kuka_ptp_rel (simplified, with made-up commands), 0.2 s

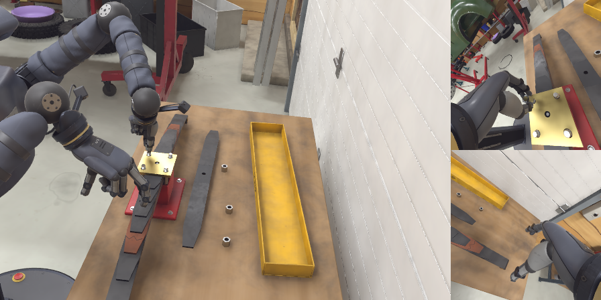R joints 108 62 -67 109 -96 99 -135, 492 -290 320, 0 0 -100, 100 0 0, 96, tips 15 -12 123, 23 106 124, 6 106 125, -10 40 66, -21 39 60. L joints 131 13 -129 98 124 -100 170, 455 145 165, 0 0 -100, 30 -95 0, 12, tips 15 -32 124, 23 -58 125, 6 -60 125, -10 -43 56, -22 -41 51. Torso joints 600. Base. Camera 731 -984 892, -4 85 -53, 99 10 8

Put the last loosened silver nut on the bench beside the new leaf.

R: PTP_REL {A1 0.04, A2 -0.07, A3 0.00, A4 0.01, A5 0.00, A6 0.05, A7 0.06}
L: PTP_REL {A1 0.69, A2 3.21, A3 0.64, A4 3.19, A5 -9.58, A6 2.06, A7 -11.63}
L: GRIP(0.0)
L: SET_thumb({thumb_x 0.0, thumb_y 3.2, thumb_z 1.0})
L: SET_index({index_x 0.5, index_y -1.2, index_z 0.7})
L: SET_middle({middle_x 0.3, middle_y -2.2, middle_z 0.7})
